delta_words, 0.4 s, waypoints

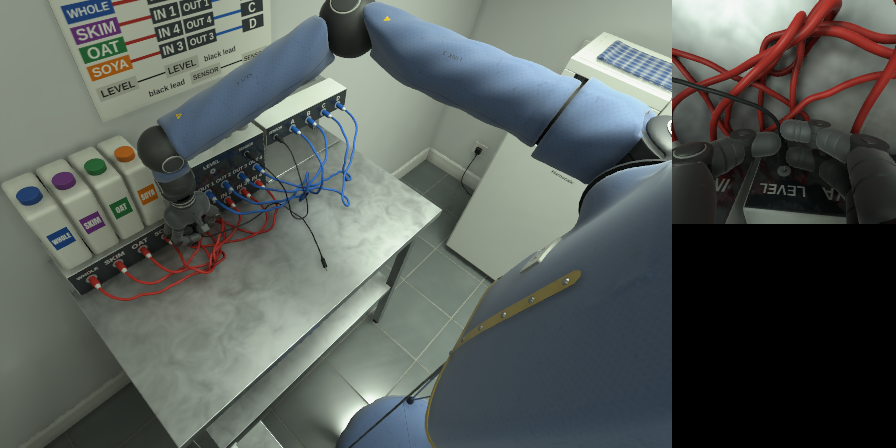R -294 862 641, -5 98 20, -75 9 -65, 2, tips 0 -15 159, 15 6 160, -15 13 161. Base. Camera 898, 8 77 63, 100 -10 0

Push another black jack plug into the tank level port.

R left 3 down 1 away 3 tipaway 0 close 2t500503498i500498499m500497498 B500500500
